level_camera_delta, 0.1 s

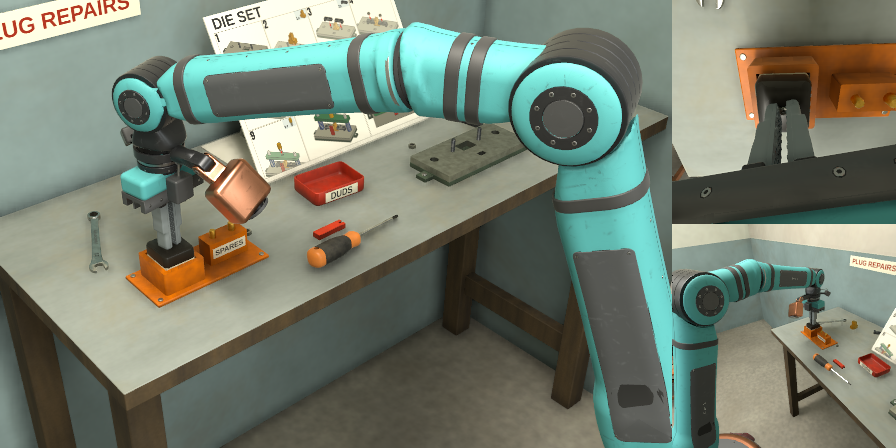R -238 725 1098, 0 100 0, 61 0 79, 7. Base. Camera 801, 0 54 84, 100 0 0

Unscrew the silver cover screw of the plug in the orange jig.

R500501500500498500493 B500500500
